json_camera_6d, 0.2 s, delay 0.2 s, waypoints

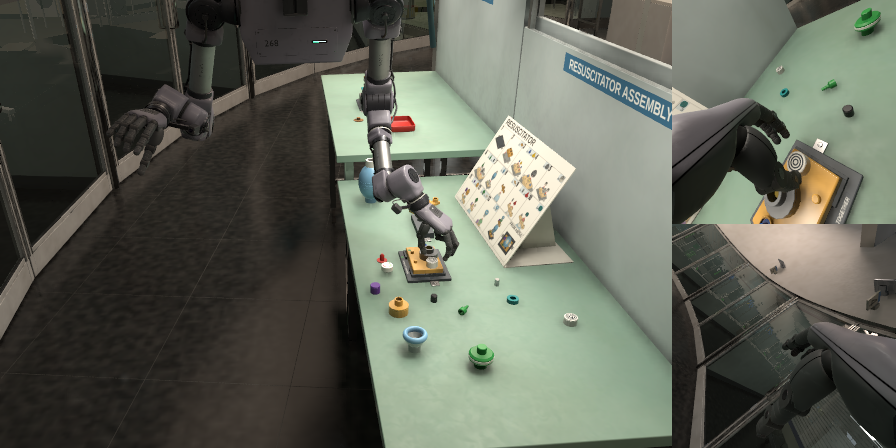R -419 -136 1268, -26 91 -33, 14 -30 -94, 96, tips 15 -12 123, 26 105 124, 5 106 125, -16 106 122, -40 102 103. L 278 81 1683, 2 89 45, -89 -19 41, 50, tips 15 -14 124, 23 -79 125, 5 -79 125, -11 -40 66, -27 -37 59. Base. Camera 916, -2 -89 -45
{"right": {"position": [-0.419, -0.136, 1.268], "rotation": [0.955, 0.291, 0.052, 0.143, -0.301, -0.943], "gripper": 0.096, "thumb": [0.015, -0.012, 0.123], "index": [0.026, 0.105, 0.124], "middle": [0.005, 0.106, 0.125], "ring": [-0.016, 0.106, 0.122], "little": [-0.040, 0.102, 0.103]}, "left": {"position": [0.278, 0.081, 1.683], "rotation": [-0.450, 0.415, -0.791, -0.893, -0.185, 0.410], "gripper": 0.050, "thumb": [0.015, -0.014, 0.124], "index": [0.023, -0.079, 0.125], "middle": [0.005, -0.079, 0.125], "ring": [-0.011, -0.040, 0.066], "little": [-0.027, -0.037, 0.059]}, "base": [0.000, 0.000, 0.000]}

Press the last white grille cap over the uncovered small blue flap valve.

{"right": {"position": [-0.419, -0.136, 1.268], "rotation": [0.955, 0.292, 0.053, 0.143, -0.297, -0.944], "gripper": 0.096, "thumb": [0.015, -0.012, 0.123], "index": [0.026, 0.105, 0.124], "middle": [0.005, 0.106, 0.125], "ring": [-0.016, 0.106, 0.122], "little": [-0.040, 0.102, 0.103]}, "left": {"position": [0.339, 0.068, 1.622], "rotation": [-0.449, 0.417, -0.790, -0.893, -0.187, 0.409], "gripper": 0.050, "thumb": [0.015, -0.014, 0.124], "index": [0.023, -0.079, 0.125], "middle": [0.005, -0.078, 0.125], "ring": [-0.011, -0.040, 0.066], "little": [-0.027, -0.037, 0.059]}, "base": [0.001, 0.000, 0.000]}
